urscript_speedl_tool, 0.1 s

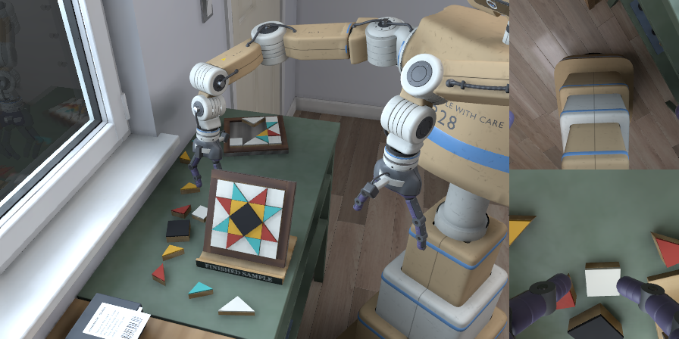R -157 835 1037, -10 98 -15, 81 -1 -59, 36, tips 0 -27 146, 0 26 147. L 242 657 688, 0 100 0, -66 0 75, 126, tips 0 75 146, 0 -74 147. Base. Camera 1730, -2 60 80, 100 3 0

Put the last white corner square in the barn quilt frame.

speedl(in_tool([-0.098, 0.035, 0.055, -0.05, -0.06, -0.29]), a=5) # right
rq_move(182) # right
set_thumb([0.000, 0.000, 0.000]) # right
set_index([0.000, 0.000, 0.000]) # right
speedl(in_tool([0.000, 0.000, 0.000, 0.00, 0.00, 0.00]), a=5) # left
rq_move(0) # left
set_thumb([0.000, 0.000, 0.000]) # left
set_index([0.000, 0.000, 0.000]) # left
set_base([0.000, 0.000, 0.00])
